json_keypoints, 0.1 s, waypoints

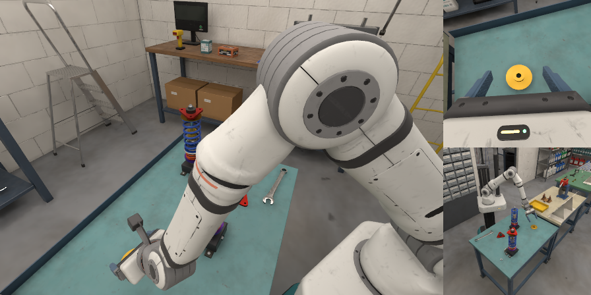R 467 461 106, 70 25 -66, 34 -94 0, 98. Camera 112 446 652, 66 -47 -59, -56 -82 3
{"arm": {"points": [382.5, 430.8, 185.2, 447.2, 516.8, 105.8, 487.0, 405.7, 105.6]}}

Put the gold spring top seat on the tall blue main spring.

{"arm": {"points": [387.8, 435.1, 166.0, 454.2, 520.8, 87.8, 492.5, 409.2, 86.9]}}
